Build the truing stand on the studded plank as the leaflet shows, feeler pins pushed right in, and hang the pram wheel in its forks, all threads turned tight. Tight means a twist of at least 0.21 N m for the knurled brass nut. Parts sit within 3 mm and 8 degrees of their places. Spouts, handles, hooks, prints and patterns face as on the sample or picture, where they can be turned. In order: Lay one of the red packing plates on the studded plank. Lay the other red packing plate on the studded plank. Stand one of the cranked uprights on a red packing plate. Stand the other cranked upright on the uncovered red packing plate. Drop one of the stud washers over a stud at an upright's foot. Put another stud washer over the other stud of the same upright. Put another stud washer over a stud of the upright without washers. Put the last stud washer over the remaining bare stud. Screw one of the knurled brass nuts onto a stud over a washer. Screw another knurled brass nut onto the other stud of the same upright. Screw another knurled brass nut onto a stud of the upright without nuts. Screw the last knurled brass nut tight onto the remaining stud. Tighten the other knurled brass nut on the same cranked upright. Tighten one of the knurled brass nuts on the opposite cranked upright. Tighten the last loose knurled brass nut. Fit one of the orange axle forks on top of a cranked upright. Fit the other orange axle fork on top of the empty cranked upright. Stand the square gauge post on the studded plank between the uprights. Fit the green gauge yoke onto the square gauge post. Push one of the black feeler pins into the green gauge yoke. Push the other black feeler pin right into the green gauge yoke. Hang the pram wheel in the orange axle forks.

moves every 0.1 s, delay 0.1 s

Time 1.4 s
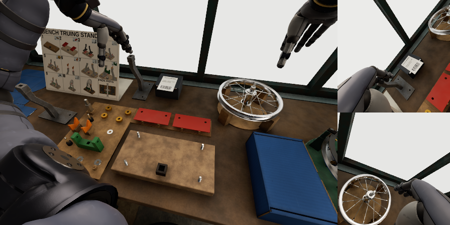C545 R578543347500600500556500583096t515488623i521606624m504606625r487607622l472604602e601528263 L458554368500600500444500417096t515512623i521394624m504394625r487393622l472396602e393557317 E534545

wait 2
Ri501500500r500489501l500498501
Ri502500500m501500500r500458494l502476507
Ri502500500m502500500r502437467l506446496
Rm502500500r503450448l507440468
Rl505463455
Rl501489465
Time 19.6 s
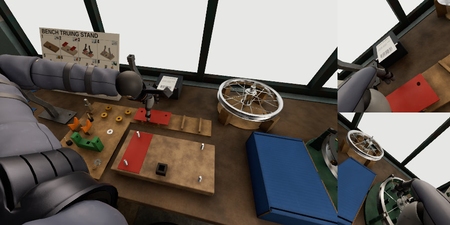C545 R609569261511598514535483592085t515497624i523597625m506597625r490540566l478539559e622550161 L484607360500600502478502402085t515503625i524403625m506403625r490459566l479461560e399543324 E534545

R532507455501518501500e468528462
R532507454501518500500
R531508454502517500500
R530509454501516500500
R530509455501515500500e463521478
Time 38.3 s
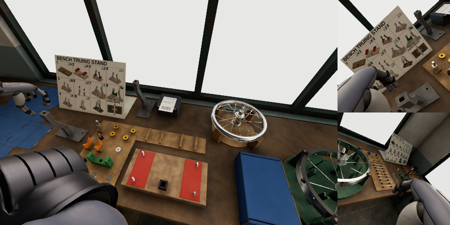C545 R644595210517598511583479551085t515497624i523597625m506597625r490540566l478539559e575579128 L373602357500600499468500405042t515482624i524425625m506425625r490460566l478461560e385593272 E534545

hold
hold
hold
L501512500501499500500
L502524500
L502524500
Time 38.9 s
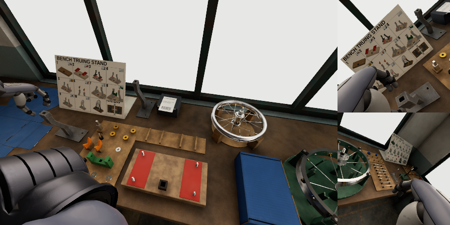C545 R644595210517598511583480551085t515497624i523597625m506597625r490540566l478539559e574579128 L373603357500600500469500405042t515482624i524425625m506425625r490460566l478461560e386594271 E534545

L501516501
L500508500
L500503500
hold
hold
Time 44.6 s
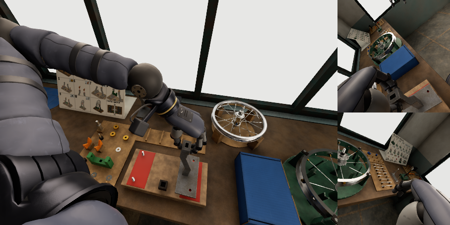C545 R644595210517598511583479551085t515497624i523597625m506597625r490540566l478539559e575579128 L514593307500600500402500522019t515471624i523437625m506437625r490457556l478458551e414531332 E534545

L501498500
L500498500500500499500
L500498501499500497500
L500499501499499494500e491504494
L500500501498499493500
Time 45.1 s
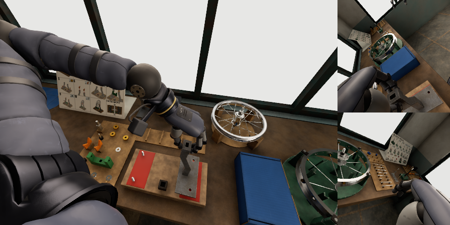C545 R644595210517598511583480551085t515497624i523597625m506597625r490540566l478539559e574579128 L514593307503600499402503522019t515471624i523437625m506437625r490457556l478458551e413531332 E534545

L500499501499500493500
L500499500499500496500
hold
hold
L500498500
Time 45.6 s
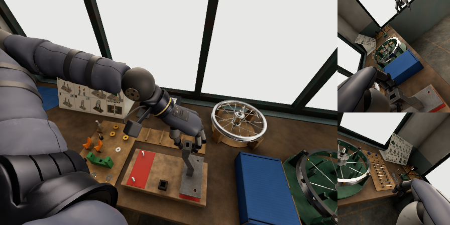C545 R644595210517598511583480551085t515497624i523597625m506597625r490540566l478539559e574579128 L514593308510599497403511521019t515471624i523437625m506437625r490457556l478458551e409534330 E534545

hold
L500498500500500499500
L500501500
L499503501500501498500
L499504501
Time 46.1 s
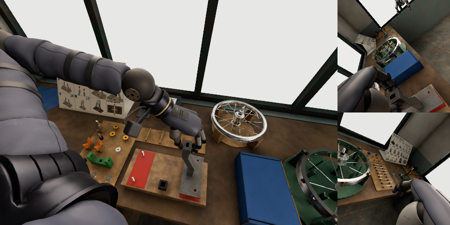C545 R644595210517598511583480551085t515497624i523597625m506597625r490540566l478539559e574579128 L514594308511599497403511521019t515471624i523437625m506437625r490457556l478458551e409534330 E534545

L499504500499500498500
L499504500e500498499
L500503500e502494499
L500498500e500500499
Le499505499
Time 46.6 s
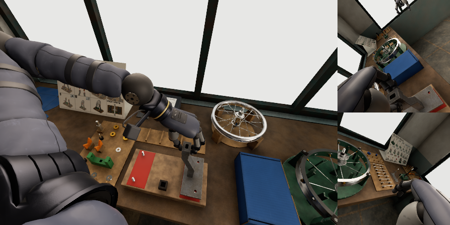C545 R644595210517598511583479551085t515497624i523597625m506597625r490540566l478539559e574579128 L514596308513599497403513522019t515471624i523437625m506437625r490457556l478458551e408535330 E534545

L500499500
hold
hold
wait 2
L500499499
L500499499500500500500
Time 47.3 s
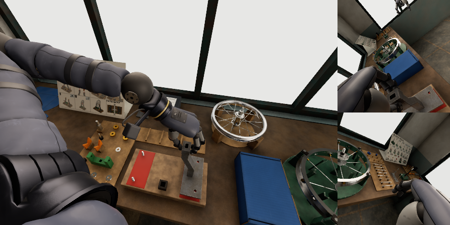C545 R644595210517598511583480551085t515497624i523597625m506597625r490540566l478539559e574579128 L514595308513599497403513522019t515471624i523437625m506437625r490457556l478458551e408536330 E534545

L500500499e504494500
L501501500e504492500
L500501500
L499501500
hold
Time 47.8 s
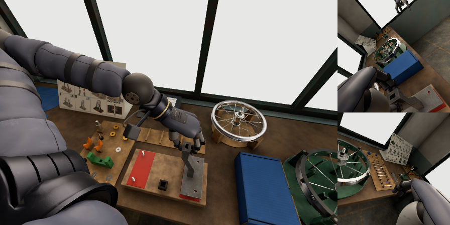C545 R644595210517598511583479551085t515497624i523597625m506597625r490540566l478539559e574579128 L514596308513599497403513522019t515471624i523437625m506437625r490457556l478458551e409534330 E534545

L499501500
hold
Lt503479493i498512496
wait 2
L501500500
L502501502 B497500500
L504501505 B494500500
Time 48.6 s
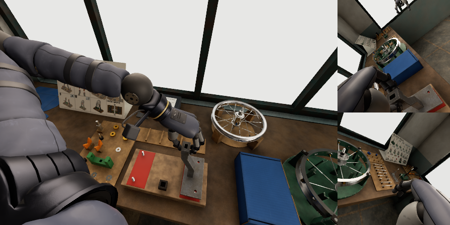C545 R644595210517598511583479551085t515497624i523597625m506597625r490540566l478539559e574579128 L514596308513599497403513522019t514471624i523437625m505437625r490457556l478458551e408534329 E534545

L505500508 B491500500
L507500509 B488500500
L508501511 B486500500
L508501511 B486500500
L507500510 B488500500
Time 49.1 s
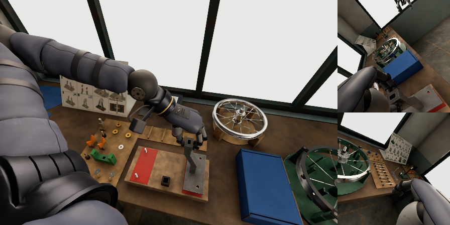C545 R644595210517598511583480551085t515497624i523597625m506597625r490540566l478539559e574579128 L517596312512599497403513522019t515471624i523438625m505437625r490457556l478458551e411532331 E534545

L506500508 B490500500
L505501506 B492500500
L503501504500500500500 B495500500
hold
L501500501
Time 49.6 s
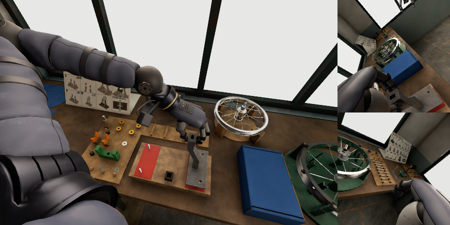C545 R644595210517598511583479551085t515497624i523597625m506597625r490540566l478539559e574579128 L519596316512599497403513522019t515471624i523438625m505437625r490457556l478458551e414531333 E534545

hold
hold
hold
L500490499500499500500
L501484499500498501500
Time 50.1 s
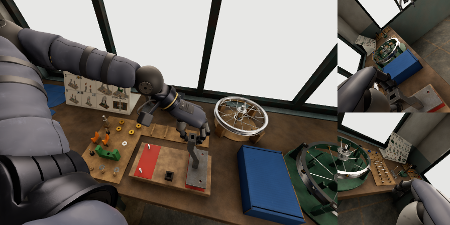C545 R644595210517598511583479551085t515497624i523597625m506597625r490540566l478539559e574579128 L519596316512599497403513522019t515471624i523438625m506437625r490457556l478458551e414531333 E534545

L502489499
L501498499
L500501500501500500500
L500500500
hold
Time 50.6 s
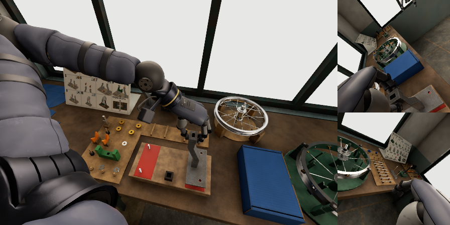C545 R644595210517598511583480551085t515497624i523597625m506597625r490540566l478539559e574579128 L519593316511599497403511520019t515471624i523437625m505437625r490457556l478458551e414529332 E534545

hold
hold
hold
L500500500
L500502500499501499500
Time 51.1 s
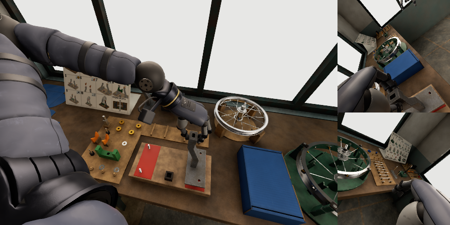C545 R644595210517598511583480551085t515497624i523597625m506597625r490540566l478539559e574579128 L520593316510599498403511520019t515471624i523437625m505437625r490457556l478458551e415529332 E534545

L499504499499502498500
L499504499500502498500
L499504499
L500503500
L500503500
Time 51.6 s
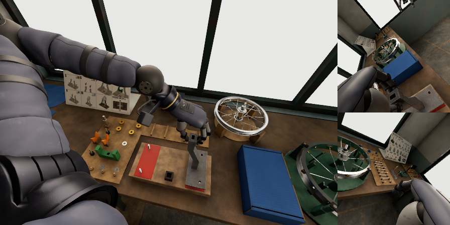C545 R644595210517598511583480551085t515497624i523597625m506597625r490540566l478539559e574579128 L520596316512599497403513522019t515471624i523437625m505437625r490457556l478458551e415530333 E534545

L500503500
L500504499
L500504499
L500504499
L500504500e503497500
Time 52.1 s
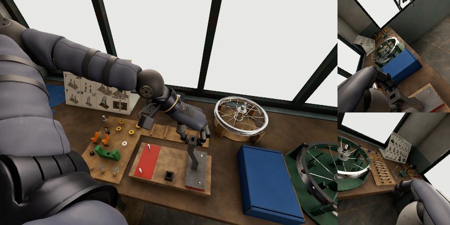C545 R644595210517598511583480551085t515497624i523597625m506597625r490540566l478539559e574579128 L520599316512599497403513522019t515471624i523437625m505437625r490457556l478458551e415531333 E534545

L499504500e503497500
L500504500e503499501
L500504499e503499501
L499504499t501479494i499513496e503499500
Le501499499
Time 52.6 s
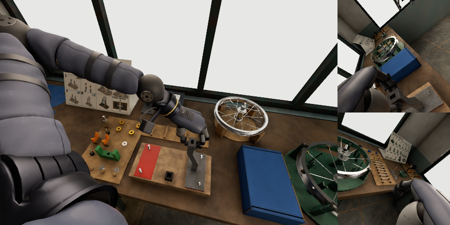C545 R644596210517598511583480551085t515497624i523597625m506597625r490540566l478539559e574579128 L520602316512599497403512522019t515471624i523437625m505437625r490457556l478458551e417530334 E534545

L500498500
hold
hold
hold
hold
hold
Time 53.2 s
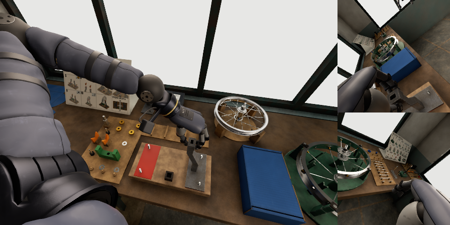C545 R644595210517598511583480551085t515497624i523597625m506597625r490540566l478539559e574579128 L520602316512599497403512522019t515471624i524438626m506438625r490457556l478458551e417529334 E534545

L500499499i498511496
L500500499t501490497i499505498m500505498
Lt500501500i501500500m500499500
Lt500502500i500499500m500498500
L500500500t500503500i500497500m500497500
Lt500503500i500496500m500496500
Lt500508500i500491500m500492500r500501502l500501502
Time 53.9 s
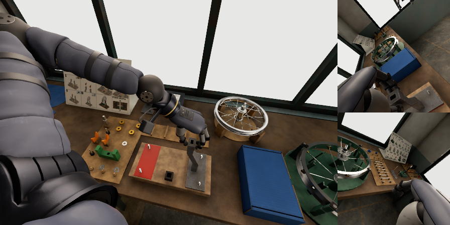C545 R644595210517598511583480551085t515497624i523597625m506597625r490540566l478539559e574579128 L520602316512599497403513522025t515475624i524435626m506435625r490457556l478458551e417529334 E534545

Li500490500m500491500r500503504l500501503
Lr500502506l501502506
Lr500501504l500501504
Lm501499500l500500503
Lr500500502l500500502
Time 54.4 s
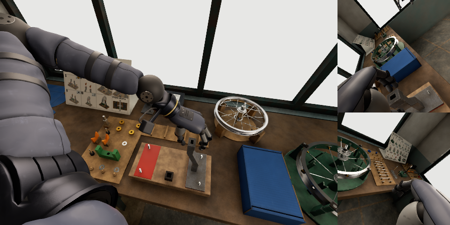C545 R644595210517598511583480551085t515497624i523597625m506597625r490540566l478539559e574579128 L520602316512599497403513522042t515482624i524425626m506425625r490459562l478460557e417529334 E534545

hold
Lr500500502
Lt500499500r500500502l501500501
L500496500r500500502
L500490500
L500482500l500501501
L500474500
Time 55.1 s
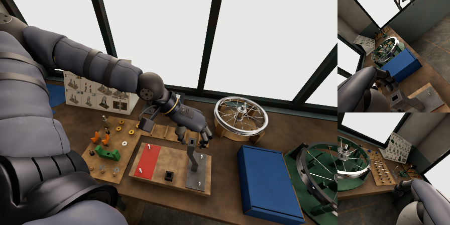C545 R644595210517598511583480551085t515497624i523597625m506597625r490540566l478539559e574579128 L520599316512599497403513522042t515482625i524424626m507425625r490460566l479460559e416529333 E534545

L500477500
L500489500
L500498500
L500500500
hold
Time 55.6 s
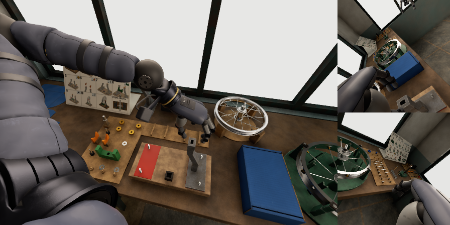C545 R644595210517598511583480551085t515497624i523597625m506597625r490540566l478539559e574579128 L520592316512599497403513522042t515482625i524424626m507425625r490460566l479461560e414528331 E534545

L500494500
L500485500
L500478500
L500476500
L499482500
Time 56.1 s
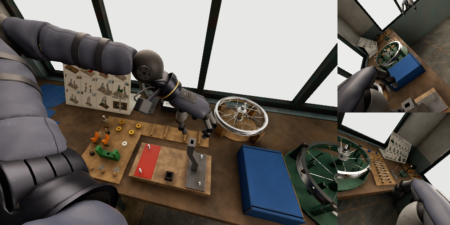C545 R644595210517598511583480551085t515497624i523597625m506597625r490540566l478539559e574579128 L520585316512599497403513522042t515482625i524424626m507425625r490460566l479461560e413527330 E534545

hold
L500499500
hold
hold
B500500498
B501500491
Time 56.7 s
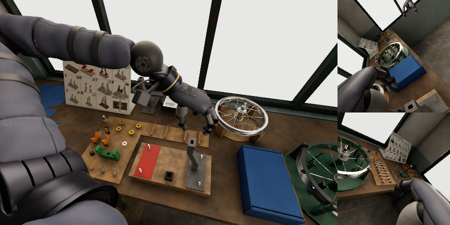C545 R644595210517598511583480551085t515497624i523597625m506597625r490540566l478539559e574579128 L520582316512599497403513522042t515482625i524424626m507425625r490460566l479461560e412526329 E534545

B501500481
B501500471
R500500499 L501500500 B502500463
R500500498 B503500455
L501500500500501500500 B503500448
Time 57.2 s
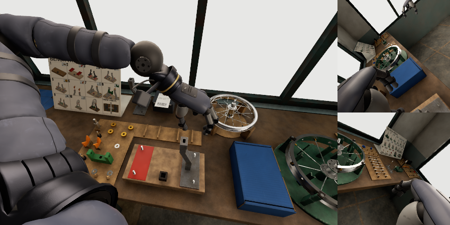C545 R644595210517598511583480551085t515497624i523597625m506597625r490540566l478539559e574579128 L520582316512599497403513522042t515482625i524424626m507425625r490460566l479461560e412526329 E534545

L501500500 B503500441
B504500434
R500500499 B504500428
B505500424
R500500499 B505500421
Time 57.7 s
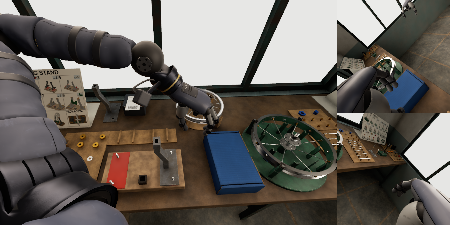C545 R644595210517598511583480551085t515497624i523597625m506597625r490540566l478539559e574579128 L520582316512599497404513523042t515482625i524424626m507425625r490460566l479461560e413526330 E534545

B505500418
B505500416
B505500416
B505500417
B504500418
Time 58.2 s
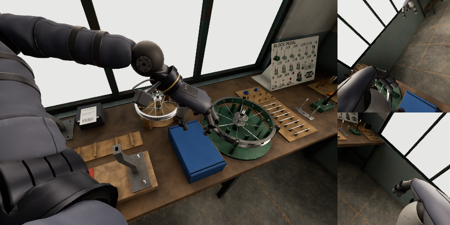C545 R644595209517598511583480551085t515497624i523597625m506597625r490540566l478539559e574579128 L520582316512599497404513523042t515482625i524424626m507425625r490460566l479461560e413526330 E534545

B504500421
B505500424
B505500429
B504500435
B503500442
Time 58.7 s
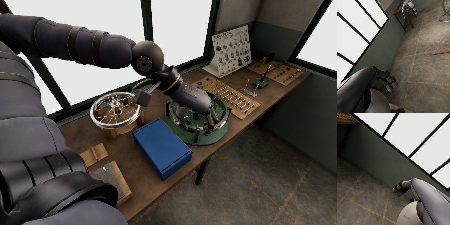C545 R644595209517598511583479551085t515497624i523597625m506597625r490540566l478539559e574579128 L520582316512599497404513523042t515482625i524424626m507425625r490460566l479461560e413526330 E534545

B503500449
B503500456
R500500501 B502500465
R500500502 B502500474
B501500483
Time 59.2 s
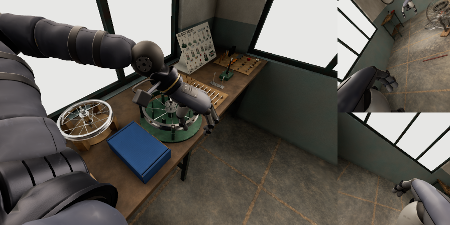C545 R644595209517598511583479551085t515497624i523597625m506597625r490540566l478539559e574579128 L520582316512599497404513523042t515482625i524424626m507425625r490460566l479461560e413526330 E534545

R499499501 L498500500
R500500501 B495500505
B485500520
R499499500 L499499499500499500500 B471499537
R497498498 L497498497 B459498553
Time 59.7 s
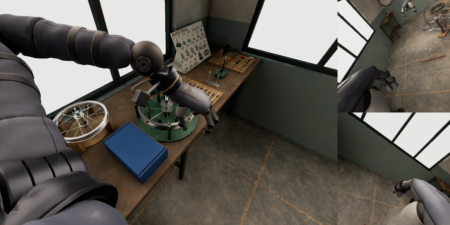C546 R644596210517598511583480551085t515497624i523597625m506597625r490540566l478539559e573579127 L519582316512599497404513523042t515482625i524424626m507425625r490460566l479461560e411526328 E534545

B450497563
R498499499 L497499498 B444496569
L499500500500500500500 B442496572
B443496570
B446496565
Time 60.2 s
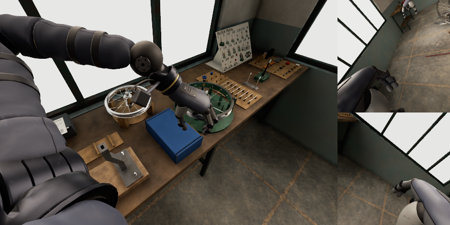C545 R644595211517598511583480551085t515497624i523597625m506597625r490540566l478539559e575579128 L519582316512599497403513522042t515482625i524424626m507425625r490460566l479461560e412526329 E534545

B453497557
L502500500 B463498544
R502501500 L503500501 B475499528
B488499513
R502501500 L503501502
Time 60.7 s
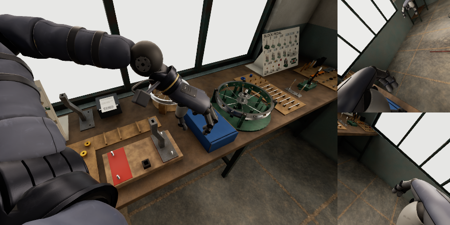C545 R645595211518598511583479551085t515497624i523597625m506597625r490540566l478539559e576579129 L520582316513599497403513522042t515482625i524424626m507425625r490460566l479461560e413526330 E534545

R502501501
hold
hold
hold
hold
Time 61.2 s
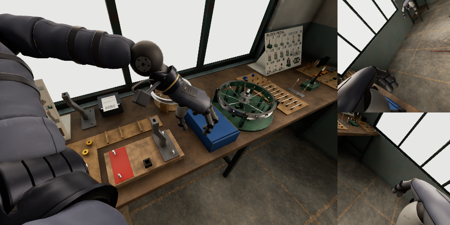C545 R644595210517598511583480551085t515497624i523597625m506597625r490540566l478539559e574579128 L519582316512599497403513522042t515482625i524424626m507425625r490460566l479461560e412526329 E534545

hold
L488501507500499500500 B500500500
L475502513500498500500
L462502518500497500500
L455503522500496501500
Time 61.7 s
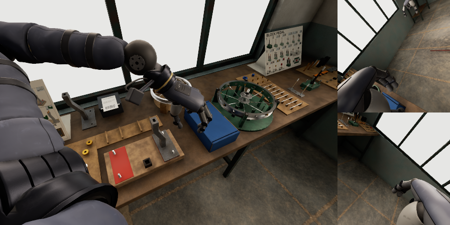C545 R644596210517598511583480551085t515497624i523597625m506597625r490540566l478539559e574579128 L514582319512599497403513521042t515482625i524424626m507425625r490460566l479461560e406531327 E534545

L453504525500495502500
L453504525500495502500
L452503525500494502500
L451503525500494502500e485548472
L451503525500494502500
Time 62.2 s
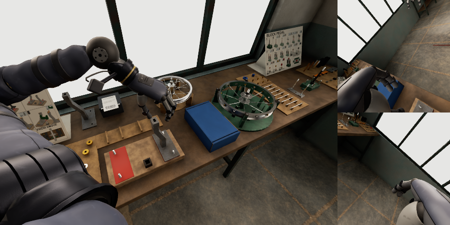C545 R644595210517598511583480551085t515497624i523597625m506597625r490540566l478539559e574579128 L490584331511599498401512512042t515482625i524424626m507425625r490460566l479461560e389559312 E534545

L452504525500493503500
L452503526500492503500
L452503526500492503500e497519483
L452503525500493503500e497513485
L452503525500493503500e498509489
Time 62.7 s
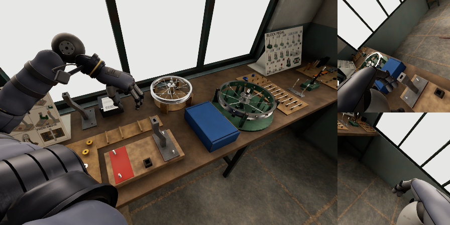C545 R644595210517598511583480551085t515497624i523597625m506597625r490540566l478539559e574579128 L465586344509600498400509499042t515482625i524424626m507425625r490460566l479461560e386577300 E534545

L452503526501492502500e499508491
L452503526501492503500e499505494
L452503526500492503500e499501497
L451503526500492503500e499498499
L451503526500492502500e499495502
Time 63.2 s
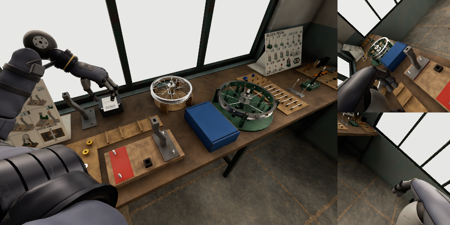C545 R644595210517598511583480551085t515497624i523597625m506597625r490540566l478539559e574579128 L439588357506600499401506485042t515482625i524424626m507425625r490460566l479461560e385581296 E534545

L452503526500492502500e499493504
L452503526500493503500e499490507
L452502526501493503500e500488509
L452502526501493503500e500485511
L452502526501493502500e500481513
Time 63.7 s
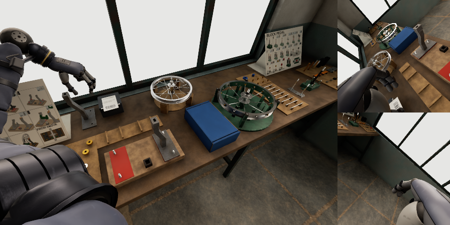C545 R644595210517598511583480551085t515497624i523597625m506597625r490540566l478539559e574579128 L414590371503600499404503472042t515482625i524424626m507425625r490460566l479461560e385577298 E534546

L452504526500494502500
L453505526500495502500
L454510526501495502500
L458515524501495502500
L470521516
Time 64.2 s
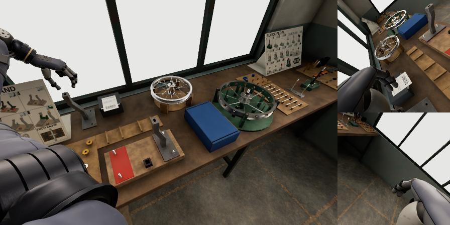C545 R644595210517598511583479551085t515497624i523597625m506597625r490540566l478539559e574579128 L389594384502600499407501462042t515482625i524424626m507425625r490460566l479461560e387566307 E534545

L483523509501498502500
L493516504
L497505502
hold
L500499501
